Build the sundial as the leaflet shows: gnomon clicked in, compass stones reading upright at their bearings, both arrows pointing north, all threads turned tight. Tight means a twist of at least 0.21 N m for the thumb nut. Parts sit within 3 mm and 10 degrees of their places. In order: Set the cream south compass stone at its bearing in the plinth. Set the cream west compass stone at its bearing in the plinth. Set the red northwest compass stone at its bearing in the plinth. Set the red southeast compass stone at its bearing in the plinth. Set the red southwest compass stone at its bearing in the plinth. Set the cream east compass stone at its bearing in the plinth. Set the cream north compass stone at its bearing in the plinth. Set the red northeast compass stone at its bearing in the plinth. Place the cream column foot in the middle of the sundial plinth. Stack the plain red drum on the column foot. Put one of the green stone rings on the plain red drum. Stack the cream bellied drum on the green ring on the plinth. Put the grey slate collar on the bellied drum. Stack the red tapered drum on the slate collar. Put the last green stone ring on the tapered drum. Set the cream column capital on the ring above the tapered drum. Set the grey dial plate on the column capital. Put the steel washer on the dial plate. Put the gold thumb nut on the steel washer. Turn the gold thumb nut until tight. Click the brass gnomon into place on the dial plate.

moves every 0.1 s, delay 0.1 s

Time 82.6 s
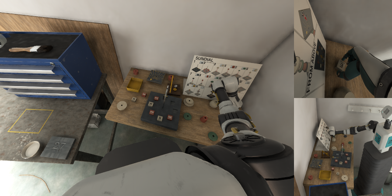C555 R646663338500600500572500431023t515520624i515573626m506544574r490540566l479539560e588602285

Rt500504500i500494500
Ri500494500
Rt500504500i500493499
hold
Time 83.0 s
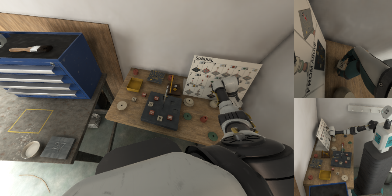C555 R646663338500600500572500431017t515523624i515568626m506544574r490540566l479539560e588602285

Rt501511498i501488497m500500498r500500498l500500498
Rt502519495i503482494m500500497r500500497l500500497
Rt502521494i503480493m500500497l501500497
R498492499t501522494i503479493m500500497r500500497l501500497
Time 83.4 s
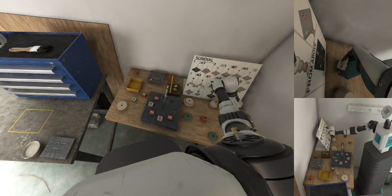C555 R646663338500600500572500431015t515524624i516566626m506544571r490540563l479539558e588602285

R497483499m500500497r500500497
R497468500500497500500m500500497l500500498
R495453502500492500500t502521494m500500497r500500497l500500498
R491441505500484500500
